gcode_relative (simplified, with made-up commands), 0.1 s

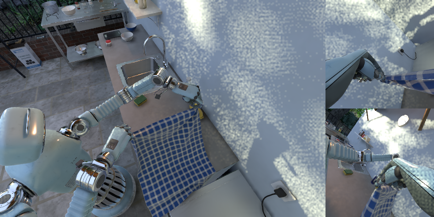R 348 223 1262, -2 35 -94, -7 93 35, 0, tips 18 80 126, 19 92 127, 6 68 81, -10 64 58, -22 62 51. L 612 500 1270, 33 10 -94, -94 10 -32, 0, tips 17 -72 127, 20 -85 125, 6 -62 79, -10 -64 58, -22 -62 51. Camera 647 8 1885, -25 54 -80, 92 38 -3

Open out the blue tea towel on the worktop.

T1 G91 G1 X-11.6 Y11.7 Z-15.2 A0.3 B0.1 C1.0 S0.0
T2 G91 G1 X-11.5 Y10.9 Z-15.7 A0.6 B1.3 C0.0 S0.0
